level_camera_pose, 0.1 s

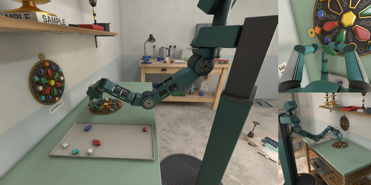R -318 420 764, -33 90 29, 68 44 -59, 23, tips 0 -18 150, 19 11 152, -17 10 152. Base. Camera 478, 0 40 92, 100 0 0
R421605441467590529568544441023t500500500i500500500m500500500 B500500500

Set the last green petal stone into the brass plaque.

R423605456472590533558544431008i495497498m506497497
